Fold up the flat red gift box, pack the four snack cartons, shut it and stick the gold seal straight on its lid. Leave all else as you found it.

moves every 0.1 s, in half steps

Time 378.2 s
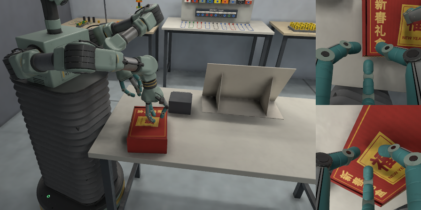C530 R502646475518598500402518504034t500477647i523513648m478512648e441564431 L479632505545589498541478412028t500522647i519489646m481489647e496552558

R484518502 L531466604501500535500
R494522500m501500499 L531466604501500535500
R498520499 L529466597501500533500
R498514499 L519474569501498524500
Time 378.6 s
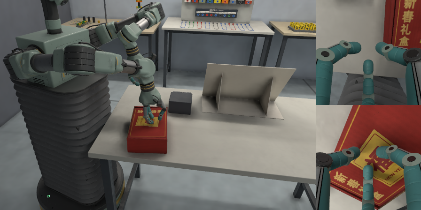C530 R500649475518598500402518504030t500477647i520511647m480511647e441565430 L485626525523597499545488411028t500522647i519489646m481489647e498555588

R498508499i500501500 L510486534
R497500501
R497490501 L501498498502500501500
R497480501
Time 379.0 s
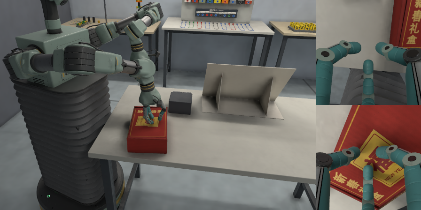C530 R500649475517598500402517504030t500477647i520511646m480511646e441565431 L486625529517599499546491412028t500522647i519489646m481489647e497556595

R495474502
R484476502
R471484501
R463494500
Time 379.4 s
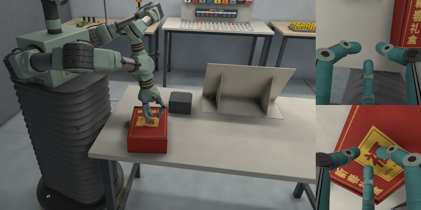C530 R498646476517598500402517503030t500477647i520512647m480511646e440563430 L486625529517599499546491412028t500522647i519489646m481489647e497555596

R461502499
R472512499e498502495
R483518499
R494522500
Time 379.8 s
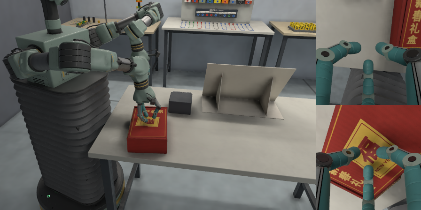C530 R493648476518598500402518504030t500477647i520512647m480511646e439562428 L486625529517599499546491412028t500522647i519489646m481489647e497555595

R496522500
hold
hold
R498498499
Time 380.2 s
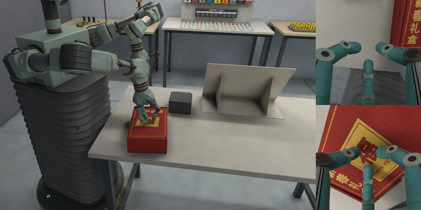C530 R493650476518598500402518503029t500477647i520511646m480511646e439563428 L486625529517599499546491412028t500522647i519489646m481489647e497555595

R499488502
R499480502m500501501
R496472500
R483476499
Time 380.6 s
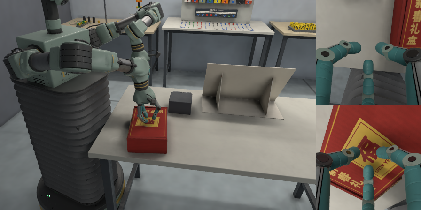C530 R493648476517598500402517504030t500477647i520512647m480512647e439562428 L486625529517599499546492412028t500522647i519489646m481489647e497555595

R472482499
R463494500
R462502502
R471514501
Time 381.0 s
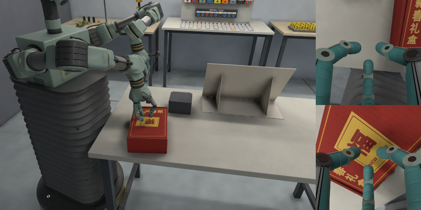C530 R489646476518598500402518504030t500477647i520512647m480512647e437560426 L486625529517599499546491412028t500522647i519489646m481489647e497555595

R483520499
R494522500
R496520500
R497512501
